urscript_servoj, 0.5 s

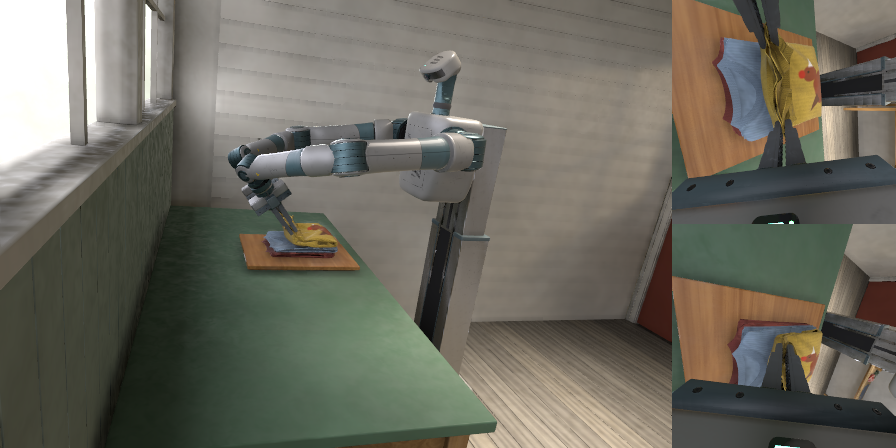R joints 80 17 -92 64 -65 103 -40, 576 -83 124, -62 8 -78, -79 -2 62, 7. L joints 86 16 -104 66 126 -94 -40, 570 66 126, -61 -12 -78, -79 -2 62, 6. Torso joints 741. Base. Camera 912 1520 590, -31 -91 -28, -95 29 12
servoj([1.4011, 0.2887, -1.6102, 1.1177, -1.1274, 1.7981, -0.6945]) # right
rq_move(241) # right
servoj([1.5046, 0.2767, -1.8224, 1.1522, 2.1998, -1.6439, -0.6935]) # left
rq_move(244) # left
set_torso([0.741])
set_base([0.000, 0.000, 0.0000])

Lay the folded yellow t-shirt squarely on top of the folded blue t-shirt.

servoj([1.3606, 0.2223, -1.6314, 0.9549, -1.1500, 1.8236, -0.7957]) # right
rq_move(240) # right
servoj([1.4469, 0.2191, -1.8382, 0.9968, 2.1974, -1.6810, -0.7826]) # left
rq_move(247) # left
set_torso([0.743])
set_base([0.000, 0.000, -0.0001])
